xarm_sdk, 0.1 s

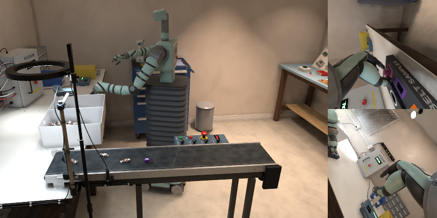R 500 -181 1148, 62 26 -74, 52 57 64, 20, tips 13 17 104, 12 62 105, 5 37 62. L 600 206 939, 68 16 -71, -25 97 -3, 19, tips 13 -17 104, 13 -61 106, 6 -37 62. Base. Camera -354 2216 1754, 15 -91 -39, -99 -16 1
right.set_servo_cartesian([500.3, -181.3, 1148.3, 139.3, 12.5, 127.0])
right.set_gripper_position(207)
right.move_thumb(12.7, 17.1, 103.9)
right.move_index(12.4, 61.8, 105.2)
right.move_middle(5.3, 36.8, 62.2)
left.set_servo_cartesian([600.3, 205.9, 939.4, -177.8, 44.3, -163.9])
left.set_gripper_position(201)
left.move_thumb(12.8, -17.4, 104.5)
left.move_index(12.7, -61.2, 105.6)
left.move_middle(5.6, -37.0, 62.0)
base.move(0.0, 0.0, 0.0)

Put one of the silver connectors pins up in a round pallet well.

right.set_servo_cartesian([500.4, -181.2, 1148.3, 139.3, 12.5, 127.0])
right.move_thumb(12.7, 16.3, 103.9)
right.move_index(12.2, 61.5, 105.2)
right.move_middle(5.2, 36.9, 62.4)
left.set_servo_cartesian([599.4, 205.1, 941.8, -177.8, 44.3, -163.9])
left.set_gripper_position(204)
left.move_thumb(12.1, -17.6, 104.5)
left.move_middle(5.6, -36.9, 61.6)
